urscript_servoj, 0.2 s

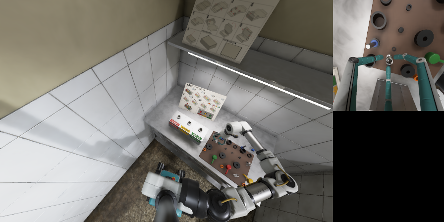R joints 74 63 -86 91 -98 79 60, 511 -344 55, 0 0 -100, -85 53 0, 37, tips 0 -25 199, 21 12 199, -22 12 199. Torso joints 433. Base. Camera 48 11 1094, 51 17 -84, 31 -95 -1
servoj([1.2961, 1.1058, -1.5035, 1.5826, -1.7038, 1.3868, 1.0440])
rq_move(201)
set_thumb([0.000, -0.025, 0.199])
set_index([0.021, 0.012, 0.199])
set_middle([-0.022, 0.012, 0.199])
set_torso([0.433])
set_base([0.000, 0.000, 0.0000])

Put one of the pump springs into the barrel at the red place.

servoj([1.2936, 1.1054, -1.5039, 1.5818, -1.7058, 1.3820, 1.0438])
set_thumb([0.000, -0.024, 0.199])
set_middle([-0.021, 0.012, 0.199])
set_base([0.000, 0.000, -0.0002])
